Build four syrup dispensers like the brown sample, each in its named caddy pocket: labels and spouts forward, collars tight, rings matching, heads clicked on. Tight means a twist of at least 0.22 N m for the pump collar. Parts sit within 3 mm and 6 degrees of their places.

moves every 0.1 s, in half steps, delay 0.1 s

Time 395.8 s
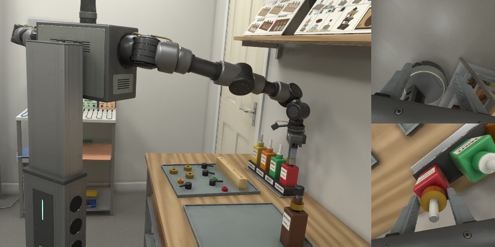C513 R619615598500600500514500599046e557531592 L344595734500600500596500529067e295506705

R500500500500380500500
R500498500500376500500
R498498501500378500500e505482484
R499500503500378500500e501494496 L498500501
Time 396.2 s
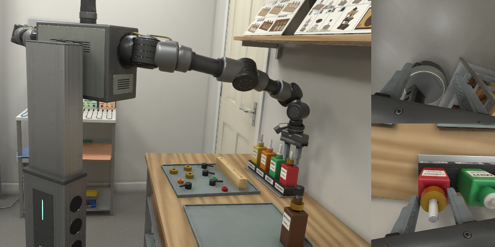C513 R620616598500600500451500587046e559526586 L344595734500600500596500528067e295507705

R501500502500378500500e501500502
R500500500500378500500e502498499
R500500500500378500500e502498499
R499500498500376500500e502498499
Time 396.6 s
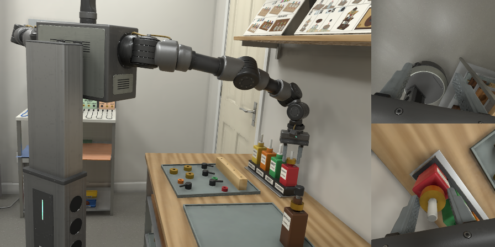C513 R619615599500600500400500507046e559525585 L344595734500600500596500529067e295507705

R500500500500376500500e499502503
R500500500500376500500e499502503
R500500500500378500500e500500500
R500500500500378500500e499498498
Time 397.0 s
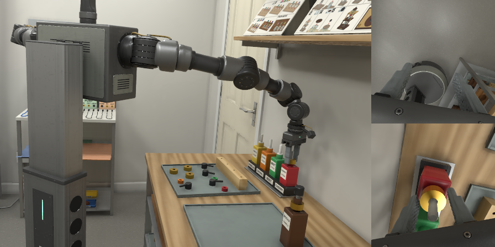C513 R619615599500600500432500427046e559525586 L344595734500600500596500529067e295507705

R500500500500378500500e500498500
R500498500500376500500e499500503
R500500500500378500500e501500502
R500500500500378500500e499498498
